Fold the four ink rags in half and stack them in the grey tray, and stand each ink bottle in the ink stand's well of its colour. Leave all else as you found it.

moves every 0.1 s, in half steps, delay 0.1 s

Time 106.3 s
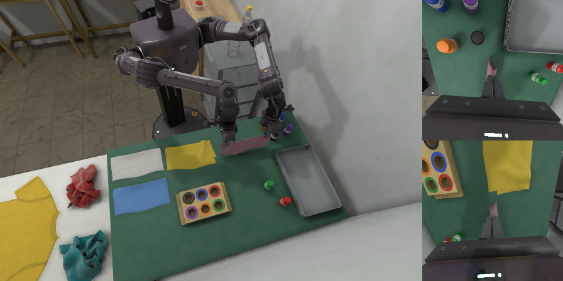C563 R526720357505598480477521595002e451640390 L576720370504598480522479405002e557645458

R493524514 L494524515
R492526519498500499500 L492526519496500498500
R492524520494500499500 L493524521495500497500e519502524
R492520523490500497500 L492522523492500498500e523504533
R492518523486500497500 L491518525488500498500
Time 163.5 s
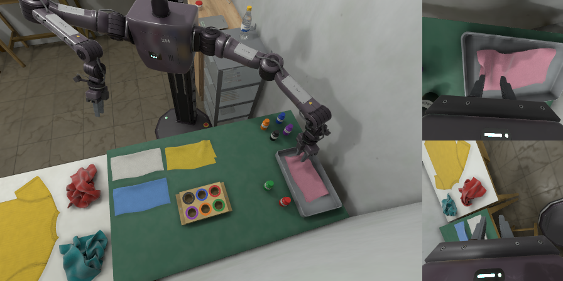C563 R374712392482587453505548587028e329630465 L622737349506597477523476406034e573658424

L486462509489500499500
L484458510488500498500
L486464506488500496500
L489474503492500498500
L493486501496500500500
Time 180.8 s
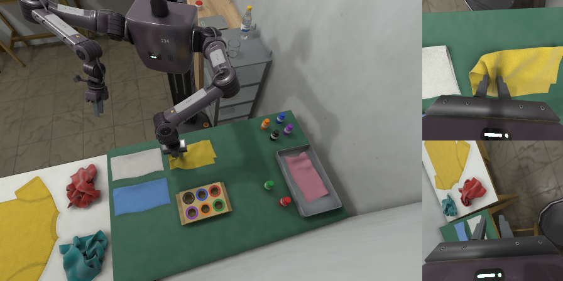C563 R374712392482587453505548587028e329630465 L469744352509600501599491511034e522648388

L491496500500500500536
L483496498
L476496499
L474494498
L477494497
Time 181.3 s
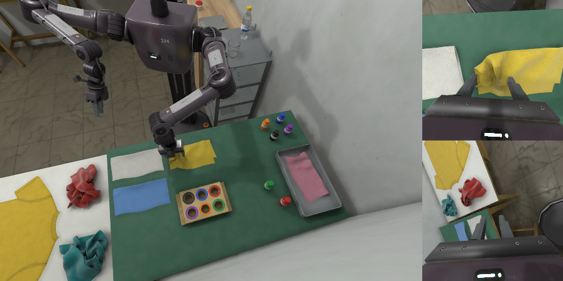C563 R374712392482587453505548587028e329630464 L464744352509600501599491511070e517648387

L480492499
L487490500
L496482500e488488501
L502476501e492480503
L502470501e493472505
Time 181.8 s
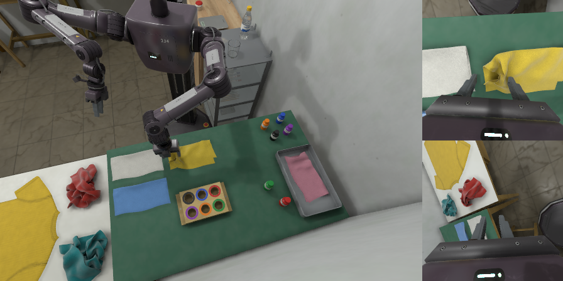C563 R374712392482587453505548587028e329630464 L460740351509600501599491511070e514645387

L503468504e497474505
L501478503
hold
hold
hold
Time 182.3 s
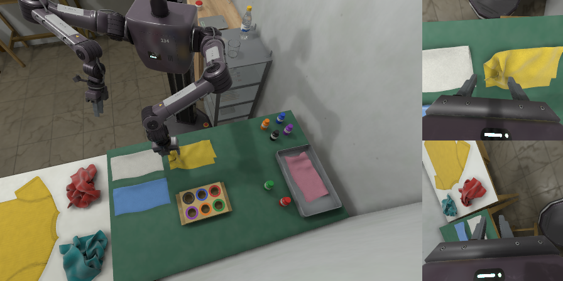C563 R374712392482587453505548587028e329630464 L460736351509600501599491511070e513642388

L504500502500508500500
L504500502502516501495
L506502501501526503500
L507502499501534503492
L506502501501536503500
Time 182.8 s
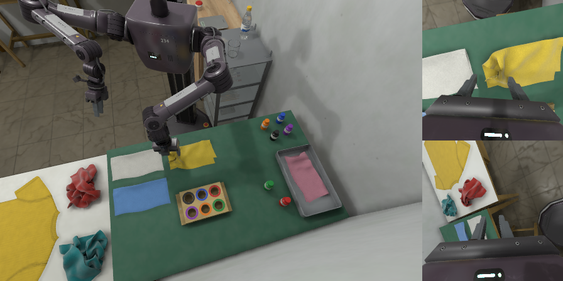C563 R374712392482587453505548587028e329630464 L461736351508600500599492492067e514641388

L504502500501536503491
L504504500501536503500
L504504500501536503497e495490502
L506504501501536503500
L504502500501536503497
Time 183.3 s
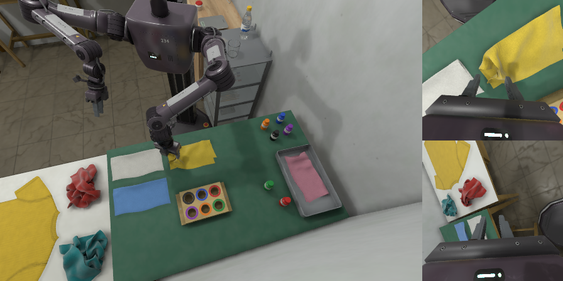C563 R374712392482587453505548587028e329630464 L462738350505600499591495458055e516639389

L504502502502536501500
L505504503502536501497
L506504501501536503500
L504502500501536503496
L504502500501536503500
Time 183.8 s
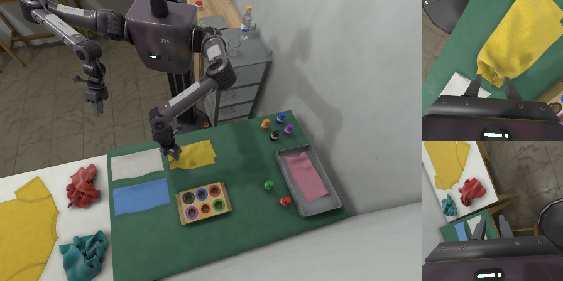C563 R374712392482587453505548587028e329630464 L463739350503600499571497430045e517638389

L506502501501536503497
L506502501501536503500
L504504502501538503497
L504504502502538501500
L504506502502534501500e499508497
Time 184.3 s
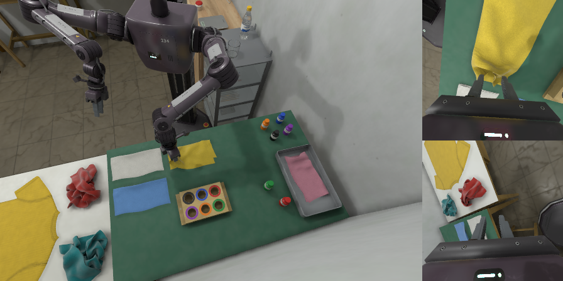C563 R374712392482587453505548587028e329630464 L464740350501600499542499409039e518637390

L502512501501522503500
L504520502e501524494
L504522500500502500500e501526494
L504524502e492522494
L502518501
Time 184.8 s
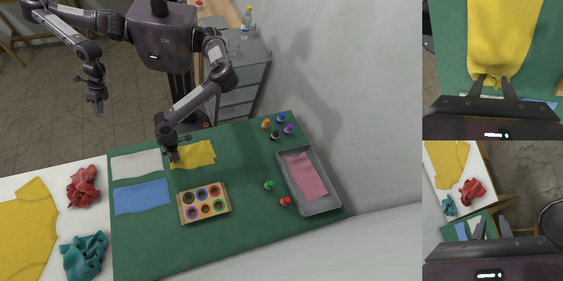C563 R374712392482587453505548587028e329630464 L464745350500600500532500405039e519642388

L501514503
L501510503
L501508503
L502506501
L504506502
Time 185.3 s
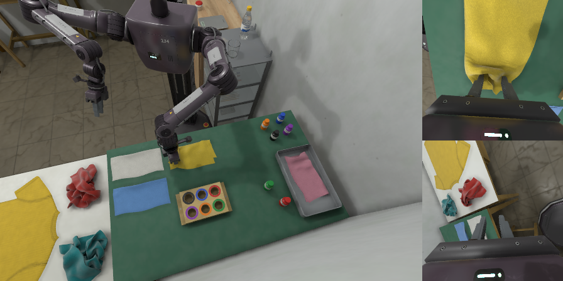C563 R374712392482587453505548587028e329630465 L464748350500600500532500405039e518644388

hold
L501502503500500500506
hold
hold
hold
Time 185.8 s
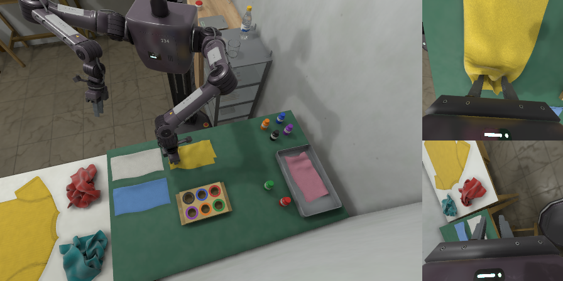C563 R374712392482587453505548587028e329630464 L464749350500600500532500405045e518644388

L501502503500500500507
L500502504
L497502505500500500507
L495502506
L493502505500500500507
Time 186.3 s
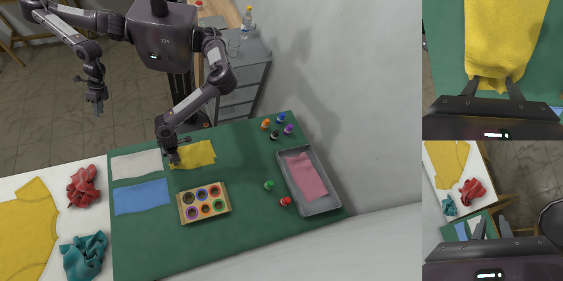C563 R374712392482587453505548587028e329630464 L463749350500600500532500405059e517644388

L492502507
L492502507500500500507
L492502507
L493502505499500502506
L493502505
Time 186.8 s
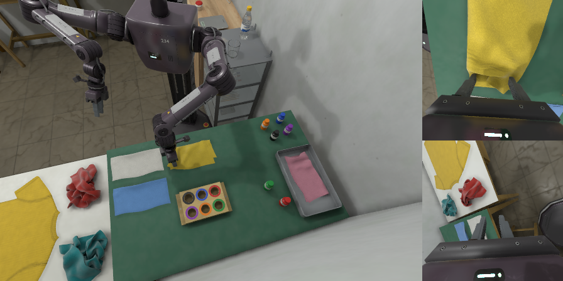C563 R374712392482587453505548587028e329630464 L461749351500600499532499405078e516644388

L492502507
L492502507
L493502505
hold
L497500505
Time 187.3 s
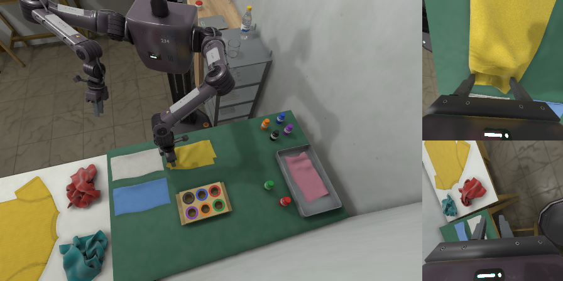C563 R374712392482587453505548587028e329630464 L460749351500600499532499405078e515644388

L498494504
L498486504
L501476503
L503468504
L504466502
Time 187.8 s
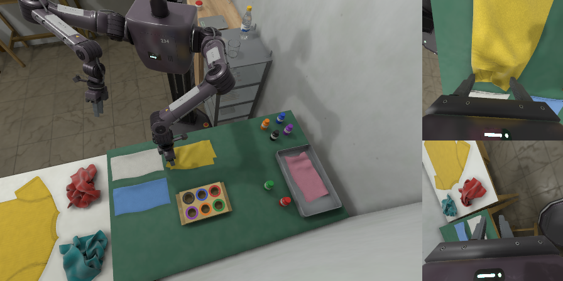C563 R374712392482587453505548587028e329630465 L459744352500600499532499405079e516642388

L502470501
L502484501
hold
hold
hold
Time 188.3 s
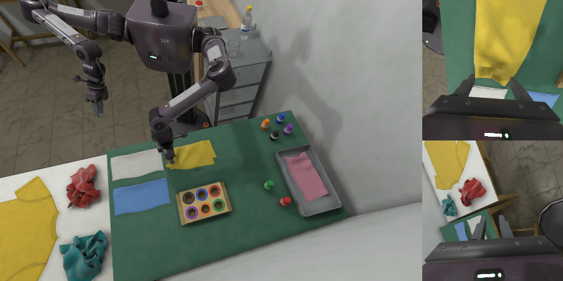C563 R374712392482587453505548587028e329630465 L459740351500600499532499405079e517640389

L502500501500500500491
L502502501500500500471
L503504499
L504506497500500500460
L503508499500500500472
L503508499500500500484
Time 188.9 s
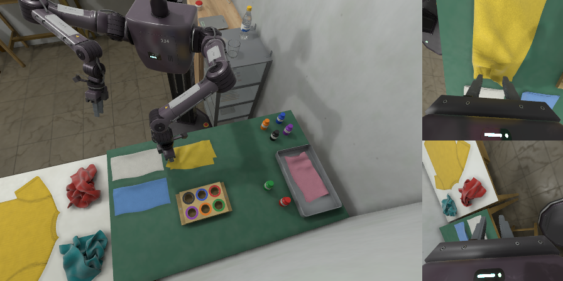C563 R374712392482587453505548587028e329630465 L459742351500600500532500405031e516641388

L503510499
L502514501e490506497
L502514501e490506497
L502512501e490508497
L501512503
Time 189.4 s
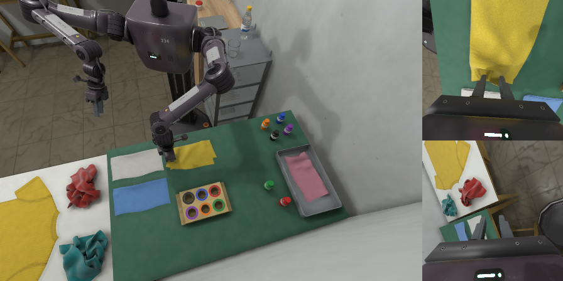C563 R374712392482587453505548587028e329630465 L459746350500600500532500405028e515643388

L501512503
L502510501
L504510502
L503508504
L503504504
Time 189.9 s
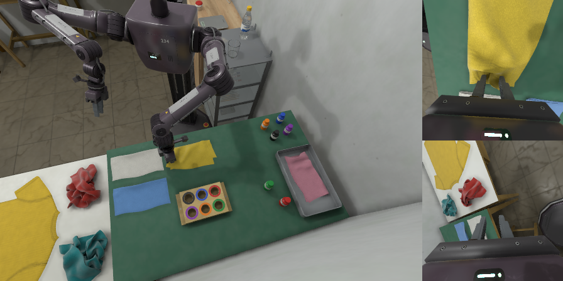C563 R374712392482587453505548587028e329630465 L459749350500600499532499405028e515644387

L503502504
L501502503500500500507
hold
hold
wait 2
L503502504
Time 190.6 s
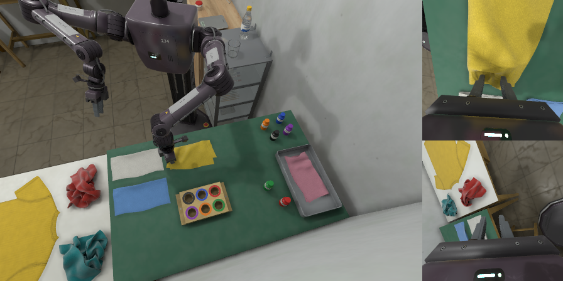C563 R374712392482587453505548587028e329630465 L459749350500600499532499405035e515644387

L503502504500500500508
hold
L499502506500500500507
L498502508
L498502508502500501507
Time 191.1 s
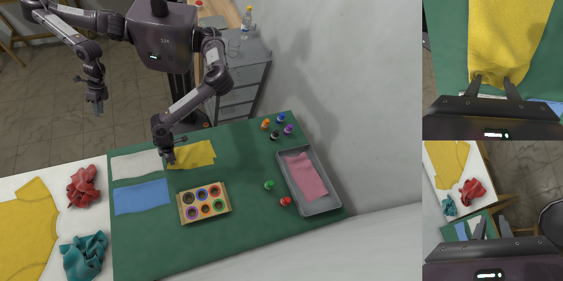C563 R374712392482587453505548587028e329630465 L459749351500600499532499405050e515644387

L500502509
L500502509500500500507
L498502508
L499502506500500500508
L498502508
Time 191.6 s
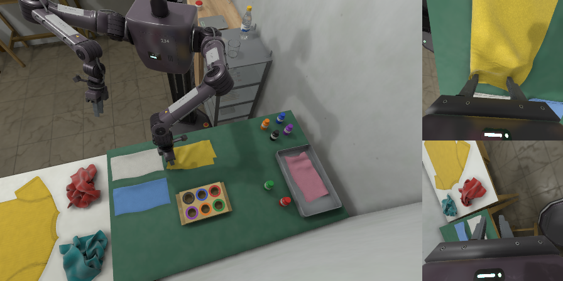C563 R374712392482587453505548587028e329630465 L458749352500600500532500405071e515645387

L500502509500500500507
L498502508
L498502508
L498502508
L498502508
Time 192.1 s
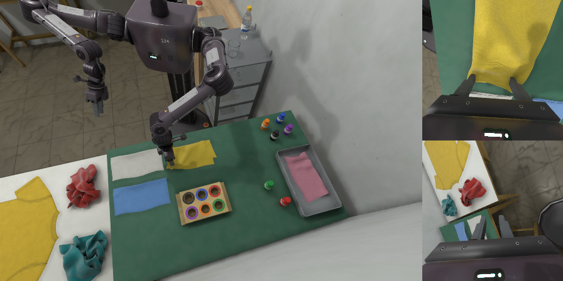C563 R374712392482587453505548587028e329630465 L458749353500600500532499405077e514645387

hold
hold
L502496505
L502486505
L501476503
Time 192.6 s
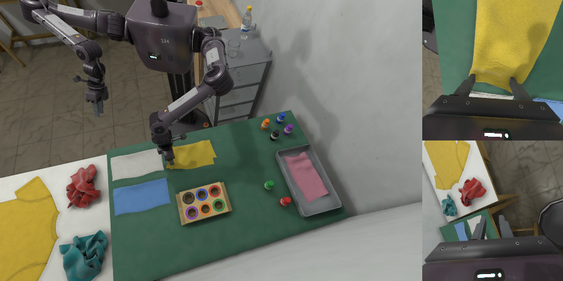C563 R374712392482587453505548587028e329630465 L457748353500600500532500405078e515644388

L501468503
L501468503
L502470501
L501482503
hold
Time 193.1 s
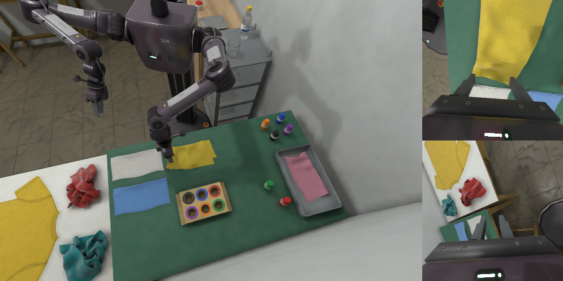C563 R374712392482587453505548587028e329630465 L457740353500600500532500405078e516640389

hold
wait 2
L510498503500508500500
L516498504500518500497e505490503
L524500506500526500500e509486505
L529500509500532500500
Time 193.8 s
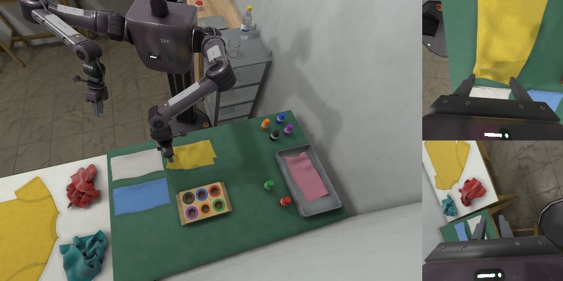C563 R374712392482587453505548587028e329630464 L459740354500600500523499403078e518638389

L532498508500534500500
L530498507500536500494
L530500507500536500500e522500505
L532500508500536500500e525506504
L532498508500536500500e527506505
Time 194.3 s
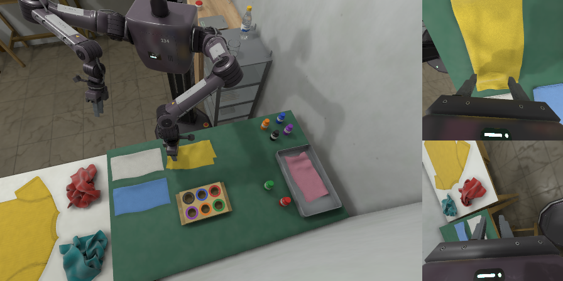C563 R374712392482587453505548587028e329630464 L467740355500600499490499401071e525637391

L531498510500536500496e524506506
L529498509500536500500e524506506
L529500509500534500500e522508505
L530500507500534500500
L532500508500536500497
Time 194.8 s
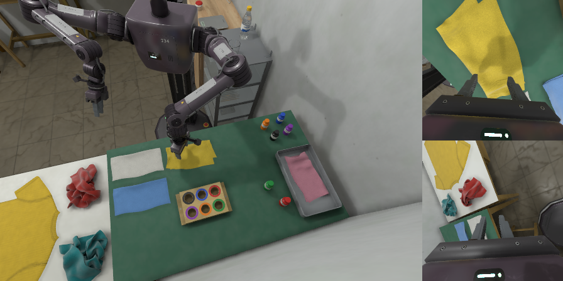C563 R374712392482587453505548587028e329630464 L475741357500600499457500410067e533638393

L530498507500536500500e523506508
L529498509500536500500e523510508
L529498509500534500500e520506508
L530498507500534500496e522506509
L530498507500536500500e520506508
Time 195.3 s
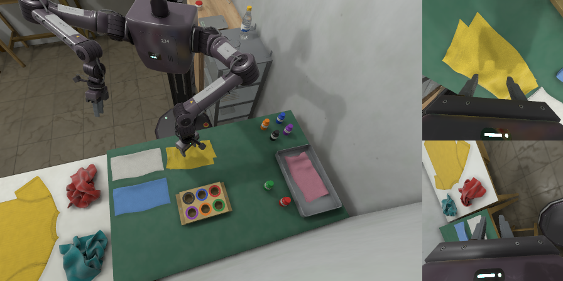C563 R374712392482587453505548587028e329630465 L483740359500600500429500430060e540639397

L530500507500536500500
L529500509500536500500e518504509
L529498509500536500496e524514510
L532498508500536500500
L529498509500534500500
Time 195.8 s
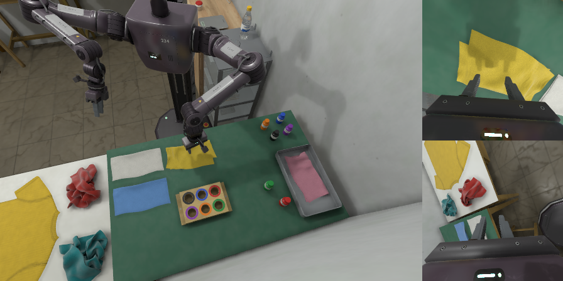C563 R374712392482587453505548587028e329630464 L492740360500600500409500458056e548640400

L523498508500528500500
L515498506500520500500
L510500503
L504500502
hold
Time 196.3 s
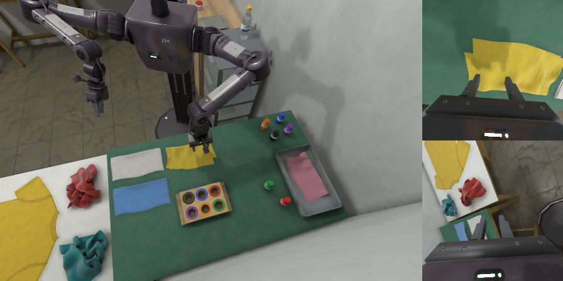C563 R374712392482587453505548587028e329630464 L496740361500600500403500476056e550640402

hold
hold
hold
L499498502
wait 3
L500504500
L501512498500502500500
L505520496
